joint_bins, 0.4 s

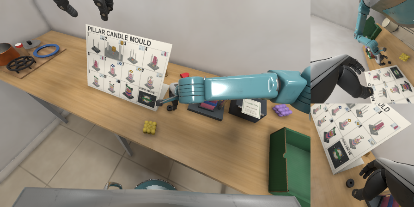R joints 86 29 -99 116 37 -80 91, 476 -67 70, 0 0 -100, 100 6 0, 45, tips 15 17 124, 21 77 125, 4 77 125. L joints 97 43 -41 108 101 -92 -34, 451 152 419, 46 -3 -89, 7 100 0, 54, tips 15 -12 124, 21 -81 125, 4 -82 125. Torso joints 296. Base. Head 2 54. Camera 145 2 521, 58 2 -81, 3 -100 0

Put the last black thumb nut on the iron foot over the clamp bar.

125 120 128 117 127 129 129 121 128 128 128 128 128 128 128 128 128 128 128 128 128 128 128 128 142 128 128 128 128 128 128 128 128 128 128 128 128 128 128 128
